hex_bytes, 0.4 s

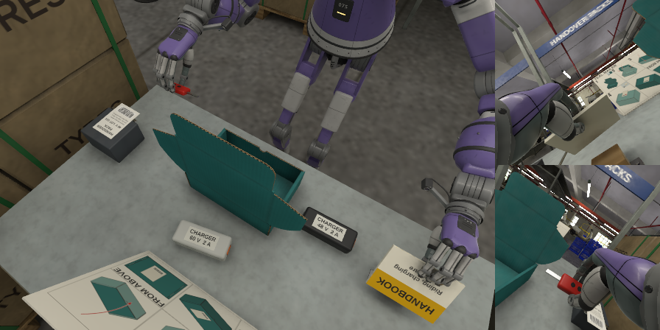R -176 508 543, -19 90 -39, -45 -44 -78, 28, tips 15 26 124, 21 68 125, 4 69 125, -12 63 122. L 374 581 96, -46 62 -63, 36 78 50, 2, tips 16 -38 123, 21 -56 125, 4 -55 124, -12 -53 121. Base. Camera 702, 2 86 51, 100 -2 0

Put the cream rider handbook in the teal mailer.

800800800800800800DD580080080080080080080080080080080080092975F78E7EB81C81EFFF800800800800800800800800800800800800800800800
